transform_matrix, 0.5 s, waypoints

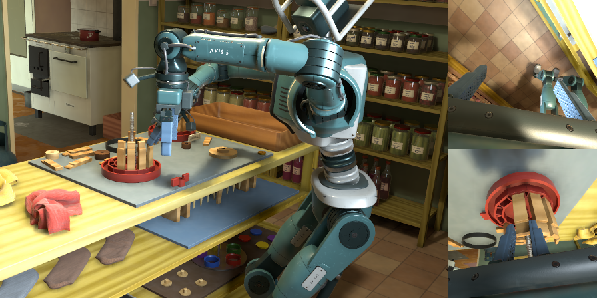R 520 -118 936, 49 -18 -85, 34 94 0, 23. L 409 430 1100, 0 0 -100, 0 -100 0, 110. Base. Camera 286 1582 1446, 0 -96 -29, -100 -2 6
right matrix: -0.799 0.345 0.492 0.520 0.294 0.939 -0.180 -0.118 -0.524 0.001 -0.852 0.936; gripper: 0.023
left matrix: 1.000 0.001 0.001 0.409 0.001 -1.000 0.000 0.430 0.001 0.000 -1.000 1.100; gripper: 0.110
base: 0.000 0.000 0.000

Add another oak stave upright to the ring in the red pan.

right matrix: -0.799 0.345 0.492 0.520 0.294 0.939 -0.180 -0.118 -0.524 0.001 -0.852 0.934; gripper: 0.038
left matrix: 1.000 0.001 0.000 0.410 0.001 -1.000 0.000 0.430 0.000 0.000 -1.000 1.100
